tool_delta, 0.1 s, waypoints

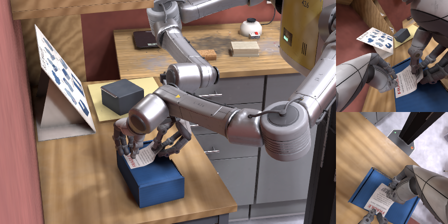R -35 813 1292, -67 71 -22, 67 71 22, 0, tips 17 43 134, 25 55 135, 6 56 134, -12 51 131. L -110 807 1265, -7 99 12, 51 14 -85, 4, tips 17 -40 134, 25 -61 135, 6 -61 135, -11 -61 131. Base. Camera 911, 0 47 88, 100 1 0

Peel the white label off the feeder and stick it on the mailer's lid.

R500499501500500500501t496511496i498492497m500496498r500500500 L501498515500500500501t500500500i500500500m500500500r500500500 B500500500
